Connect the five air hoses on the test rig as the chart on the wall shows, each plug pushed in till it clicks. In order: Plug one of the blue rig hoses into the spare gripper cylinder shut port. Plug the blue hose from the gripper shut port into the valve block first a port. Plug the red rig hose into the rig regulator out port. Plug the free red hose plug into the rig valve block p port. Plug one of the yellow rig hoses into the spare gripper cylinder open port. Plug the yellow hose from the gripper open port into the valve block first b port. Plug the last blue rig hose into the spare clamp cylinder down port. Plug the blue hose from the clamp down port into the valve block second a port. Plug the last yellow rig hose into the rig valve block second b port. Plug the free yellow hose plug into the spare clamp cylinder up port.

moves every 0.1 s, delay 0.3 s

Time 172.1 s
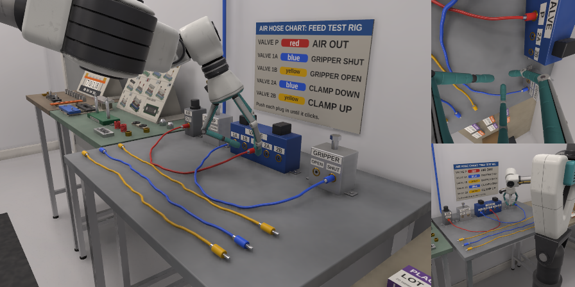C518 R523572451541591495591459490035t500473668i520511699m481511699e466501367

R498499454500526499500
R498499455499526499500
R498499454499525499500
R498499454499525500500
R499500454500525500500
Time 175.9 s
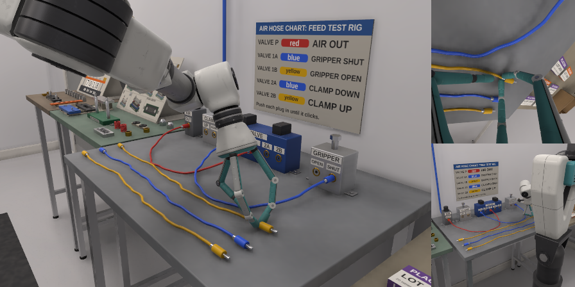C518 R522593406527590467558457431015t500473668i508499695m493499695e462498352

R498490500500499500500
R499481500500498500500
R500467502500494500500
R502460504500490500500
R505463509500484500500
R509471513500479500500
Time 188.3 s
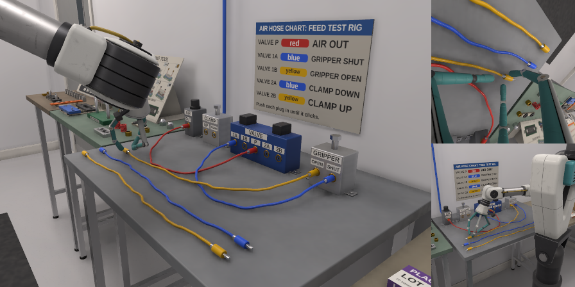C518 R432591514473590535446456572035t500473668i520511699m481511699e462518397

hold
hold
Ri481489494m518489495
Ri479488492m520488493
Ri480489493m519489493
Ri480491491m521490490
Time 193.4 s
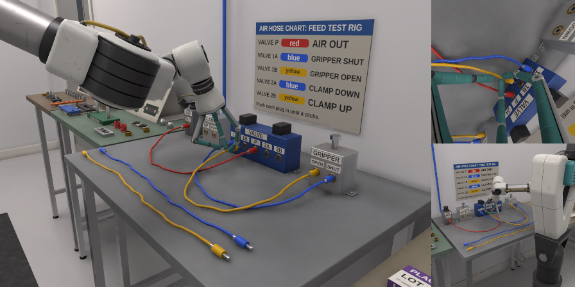C518 R511585496533591525573459554016t500473668i508498695m492499695e463516390

R517496513500500500500
R519495515
R521495517e501494524
R523494517i481506495
R522495516i480508495
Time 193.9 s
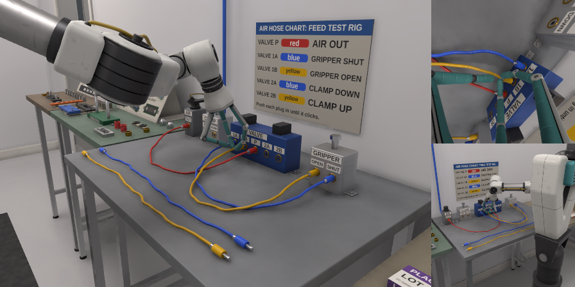C518 R517585500531592523574461555019t500473668i507493693m492493693e463515398

R518495514
R514496511
R506497505i481520499
R499498499
R494499495
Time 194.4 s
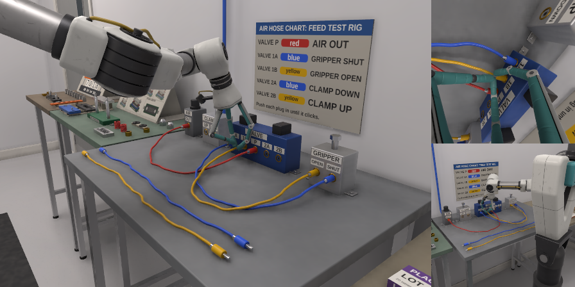C518 R522584504531593522574462555040t500473668i506475687m491475688e463514404

R491499494
R494499496
hold
hold
hold
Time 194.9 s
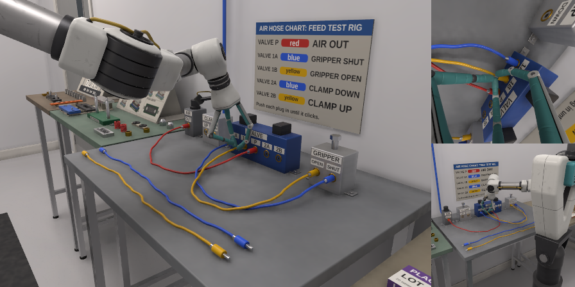C518 R519584502531592523574461555027t500473668i507486691m492486691e464515400

hold
R499498500
R497499499
R497499499
hold
R499498500
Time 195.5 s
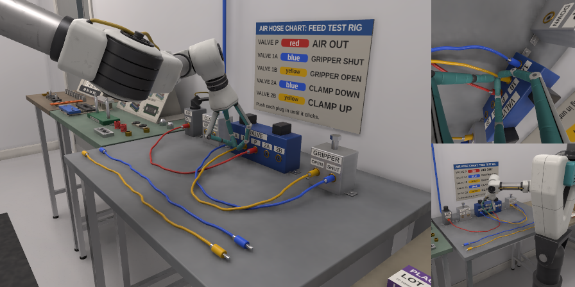C518 R519584502532592523574461555022t500473668i507490692m492490693e464515398

hold
hold
Ri512507502m488507502
Ri513507501m487507501
Ri512507500m488507500
Ri514510502m486510501
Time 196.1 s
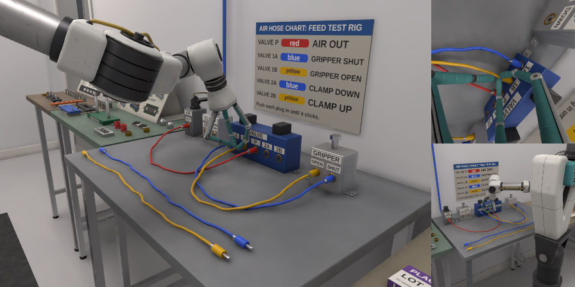C518 R518584501532592524574461555020t500473668i508493693m491493693e464515398

Ri505509504m496509504
Ri500508505m501508505
Ri495504503m506504503
Ri496502502m505502501
Ri497502501
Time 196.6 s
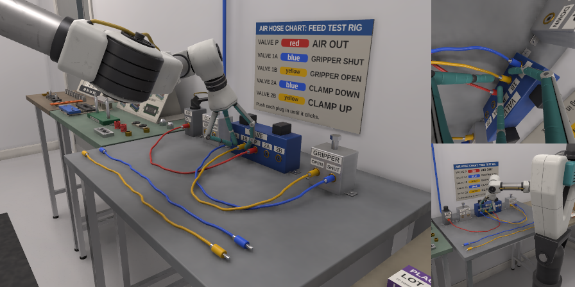C518 R518584502532592524574460555039t500473668i524508697m476508698e464515398

hold
hold
R497491499m500501501
R495482498
R488469497500498500500
R480463497500494500500
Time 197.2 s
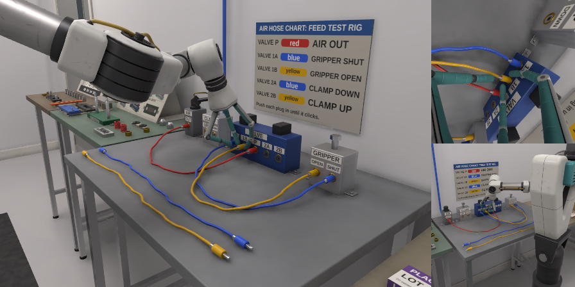C518 R518584501532592524574460555035t500473668i519511699m481510699e464515397

R467467500500488500500
R457477503500482500500e504490481
R449488506500478500500
R447495507501477500500
R445499507501476500500
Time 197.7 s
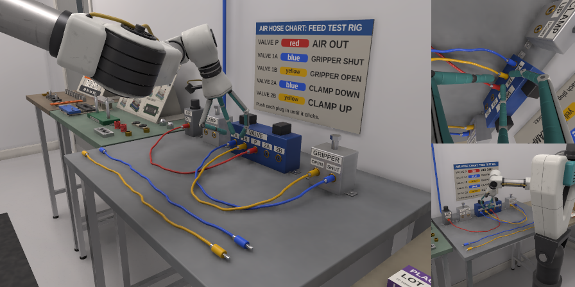C518 R511573501530592527569460560035t500473668i519511699m480511700e466511392

R446499507501476501500
R446500508500476501500
R446499508500476500500
R446500508501476500500
R446500508501476500500
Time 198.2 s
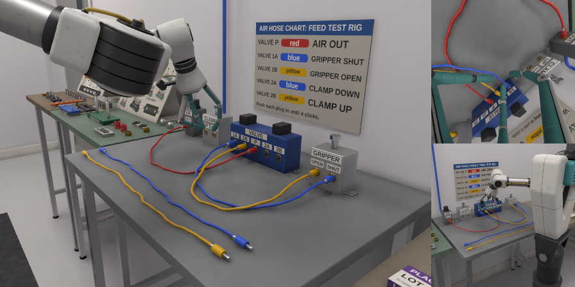C518 R489571504520591536545459579035t500473668i519511699m480511700e466511386

R447500508501476500500
R447499509500476500500e501499503
R446499509500476501500
R446499509501476501500
R446500509501476501500
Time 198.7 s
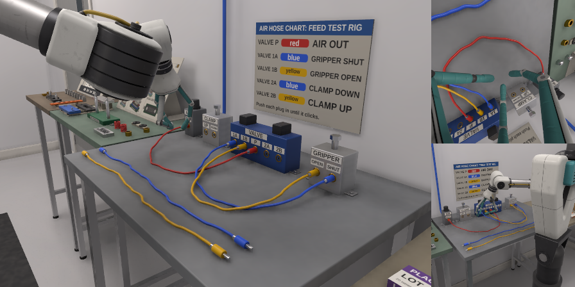C518 R466572507507591541515458589035t500473668i519511699m480511700e465512386

R447499509501475500500
R447499509501475500500
R447499510501476500500
R446500510500476500500
R446501509500476500500
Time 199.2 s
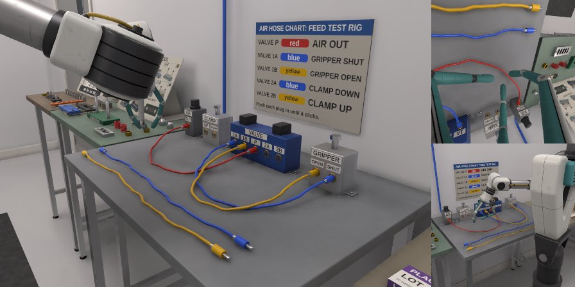C518 R443572511492590542484457589035t500473668i519511699m480511700e465513391

R447503509500476500500
R452506509501478500500
R464512507501484500500
R478516504
R489513501500496500500
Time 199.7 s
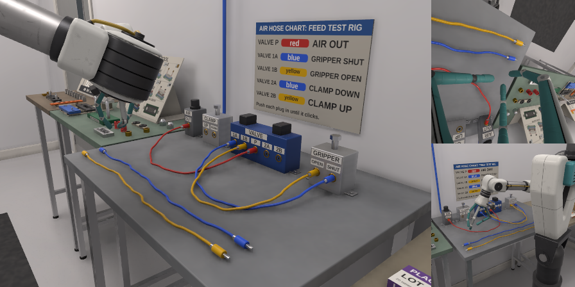C518 R420573514478590537454457578035t500473668i519511699m480511700e463516401

hold
hold
hold
hold
R499499500
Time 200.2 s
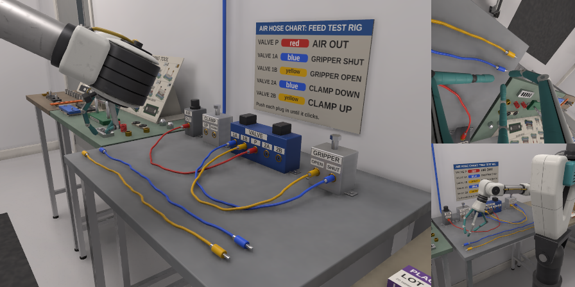C518 R413578515474590535446456572035t500473668i519511699m480511700e461518403

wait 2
R499505500
R499512500500499500500
R499521500e498504497
R499526500500498500500
R499527500
R499526500
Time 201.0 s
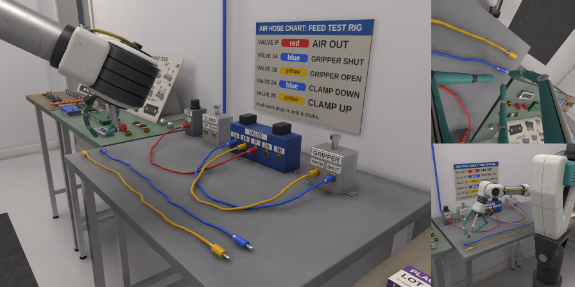C518 R413581515473590534445457572035t500473668i519511699m480511700e461519403

R499521500
R499518499
R498511499
hold
hold
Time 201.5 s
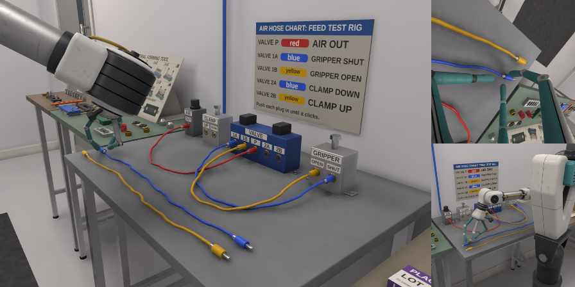C518 R413592515473590534445456571035t500473668i519511699m480511700e459523402

hold
R499499500
hold
Ri479488493m520488494
Ri479488492m521488492
Ri481489493m520488492
Ri480490491m522490490
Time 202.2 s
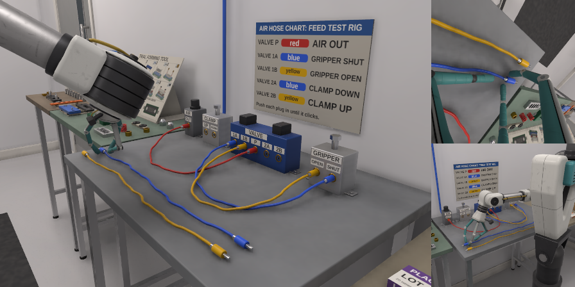C518 R413593515473590534444456571028t500473668i514508698m485509699e458523402

Ri479493490m522493490
Ri480495491m521496491
Ri480497492
Rm520498492
hold
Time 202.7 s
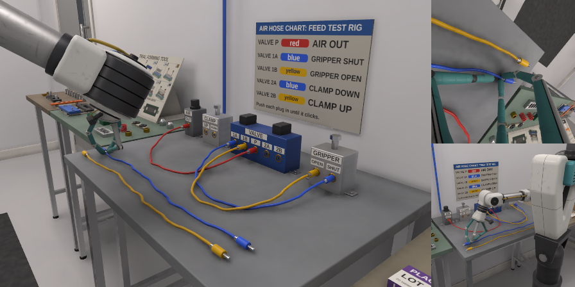C518 R413593515473590534444456571016t500473668i507498695m492499695e458523402

hold
R499491500
R499481500500502500500
R502467500500505500500
R506459500500508500500
R515461501500514500500
R523470501500519500500
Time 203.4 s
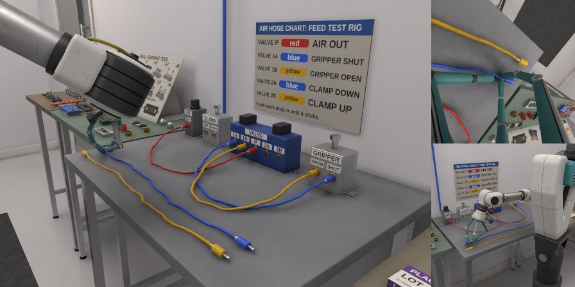C518 R413590515473590534445456572016t500473668i507498695m492499695e459522402

R530481501499523500500
R533489502500525500500
R534494502500525500500
R535497502500526500500
R535497502499525499500
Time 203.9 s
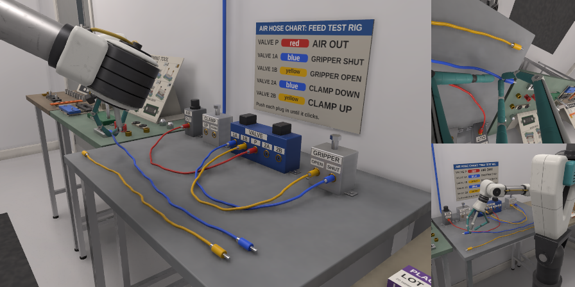C518 R422577516482590539464457583016t500473668i507498695m492499695e461518399

R535497503499525499500
R535497504500525499500
R535498503500526500500
R535498503500526500500
R535497503500526500500e500500505
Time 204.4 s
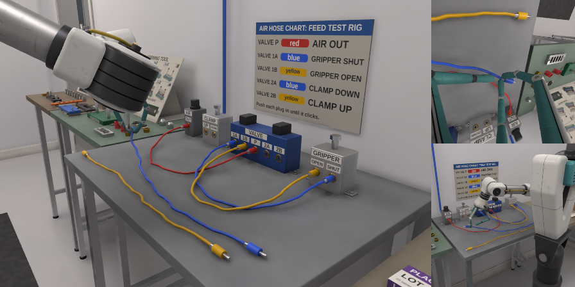C518 R438576518497591542495457590016t500473668i507498695m492499695e461520398

R534497503499525499500
R534497503499525499500
R534497504500525499500
R535497504500525499500
R535497504500525500500
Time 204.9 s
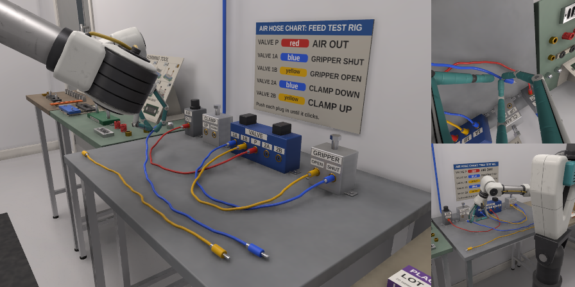C518 R455576519512591540529458586016t500473668i507498695m492499695e460520401

R536497504500525500500
R537500505499525500500
R537503507499525499500
R536511509499521499500
R531518511500516499500
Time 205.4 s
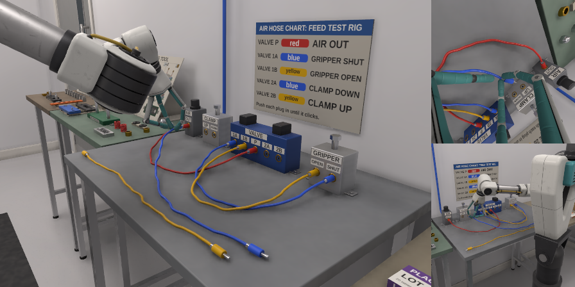C518 R471575521525591533558459571016t500473668i507498695m492499695e459522407

R524521510
R516520508
R509513505
hold
hold
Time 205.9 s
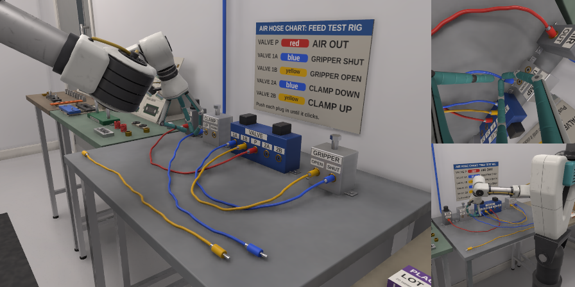C518 R485582524533591525573459555016t500473668i507498695m492499695e455523416

hold
R498499500
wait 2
R504499504500501501500
R509499509500502501500e500493512
R513498512
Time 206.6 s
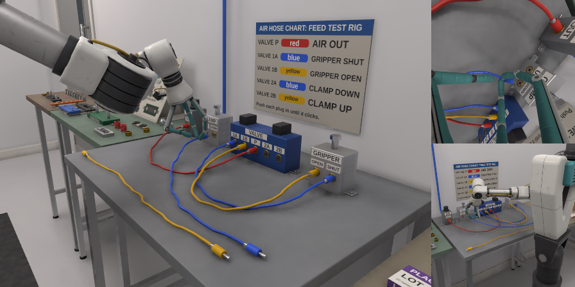C518 R487584525533591525573459555016t500473668i507498695m492499695e455524416

R514498512
R515497512
R516496513
R520495515
R522495516
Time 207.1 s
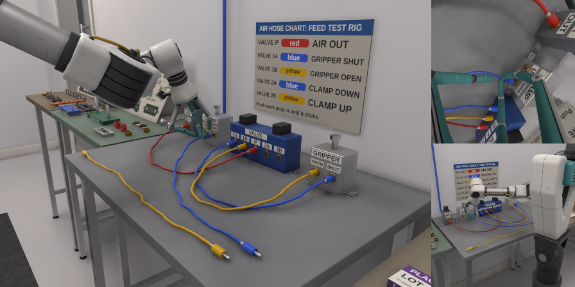C518 R491585529533591524574460553016t500473668i507497694m492498695e454521421

R524495516m520507495
R524496515m521509495
R520495513
R515496510
R507496504
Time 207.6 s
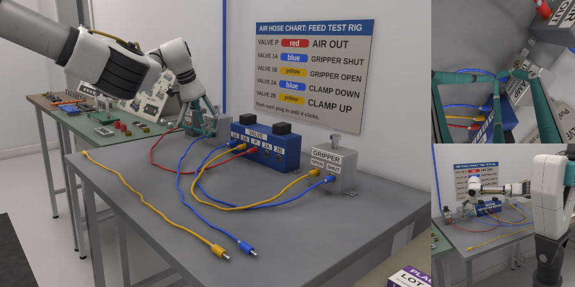C518 R497584534532592523575461554032t500473668i505481689m490482690e452519429

R500497499
R495498495
R492499493
R494499495
hold
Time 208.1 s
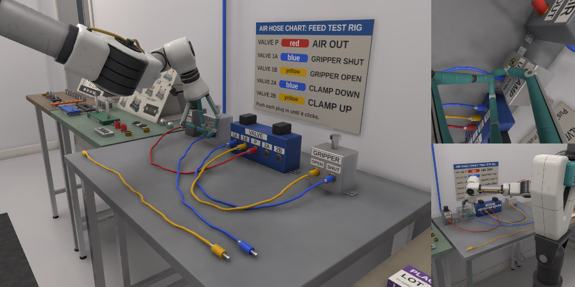C518 R498584534532592523575461554038t500473668i505477688m490477689e453519428

hold
hold
hold
R500498500
R498498499
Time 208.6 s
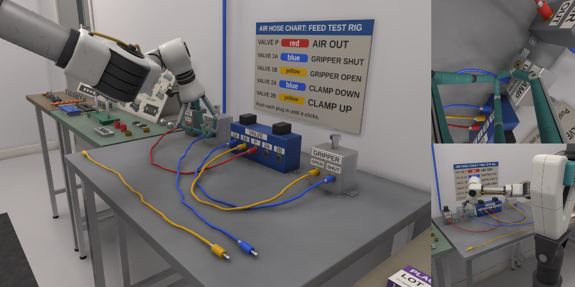C518 R495584532532592524574460554024t500473668i506488691m490488693e453520425

R498498498
hold
hold
Ri481503494m521503493
hold
hold
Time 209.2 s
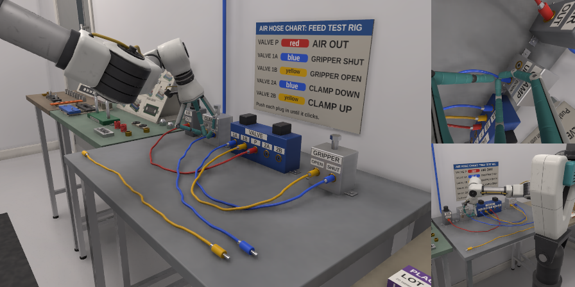C518 R495584532532592524574460553020t500473668i506491693m491492694e453521424

Ri516509503m487508501
Ri516509504m488507500
Ri518510505m488507500
Ri516512503m487510502
Ri503509502m496510504
Ri496507502m502508505
Ri492503501m506504503
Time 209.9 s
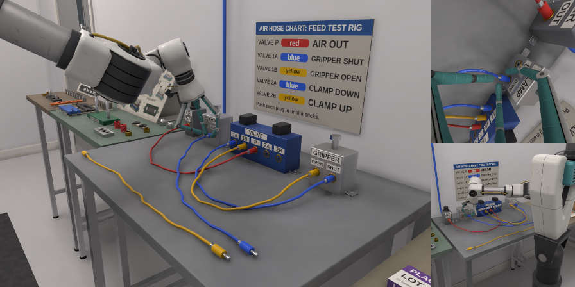C518 R495584532533591524574459553038t500473668i525503697m477501694e453521424

R499499500i495501501m505502501
hold
Ri499500501
hold
Ri499501500
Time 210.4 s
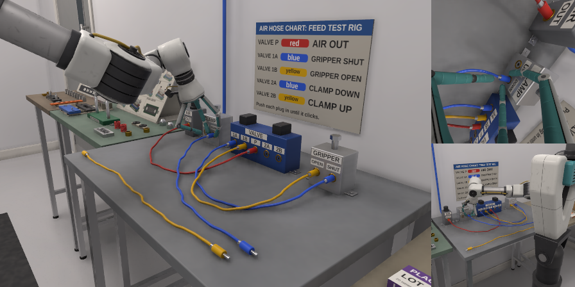C518 R495584532533591524574459553035t500473668i520511700m480511699e453521424

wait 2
R497490499
R496481497e506492498
R495468490500502500500e510489492
R494462480500505500500e512489485
R497468464499511500500e512495474
R500478450499517500500e511500465
R503490439499521500500
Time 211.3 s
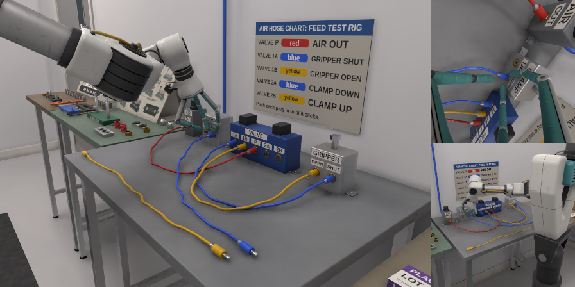C518 R494578530533591524575459553035t500473668i519511700m480511699e456518422

R505496434500523499500
R506498433500523499500
R506499433499523499500
R506499433499523500500
R506499433499523500500
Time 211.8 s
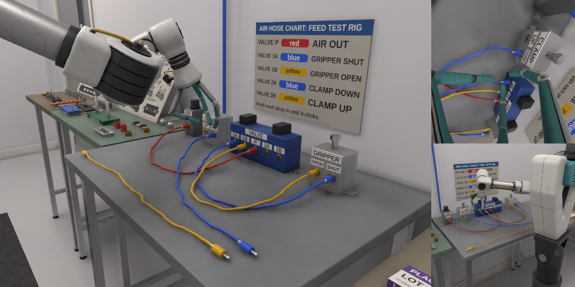C518 R496571508538591515585459532035t500473668i519511700m480511699e460520405

R506499433499523500500e502496456
R506499433499523499500e502493456
R506499433499523499500
R506500433499523499500
R506499433499524500500
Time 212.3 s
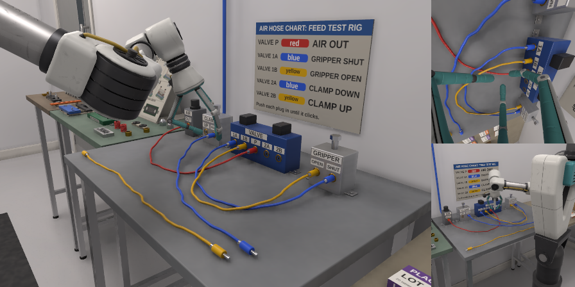C518 R500572479541591501591459503035t500473668i519511700m480511699e461520386

R507499434499524500500
R507499433499523500500
R507499433500523499500
R507499433500523499500e497472455
R507499433500523499500
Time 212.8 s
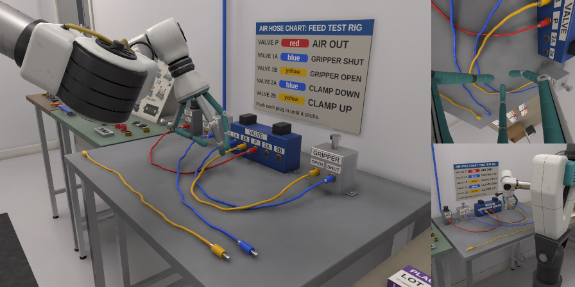C518 R504572450540591487587458472035t500473668i519511700m480511699e461516368

R507499433499523500500
R507499433499523500500
R508498433499523500500
R508499434500523499500
R508501436500522499500
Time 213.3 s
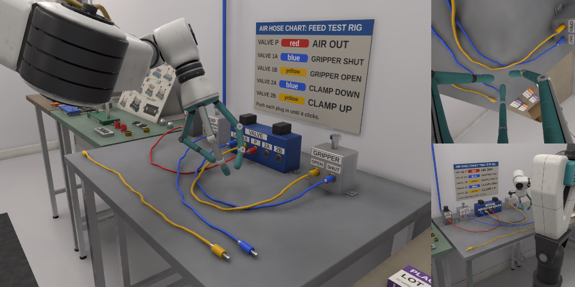C518 R508572421534591475573458446035t500473668i519511700m480511699e459503349

R506505442500520499500
R504510458500515500500
R502515476500509500500
R500513490
hold
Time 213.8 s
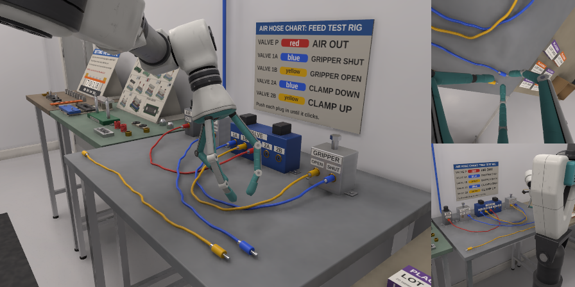C518 R511574394525590465552457426035t500473668i519511700m480511699e458482338

hold
hold
hold
hold
hold
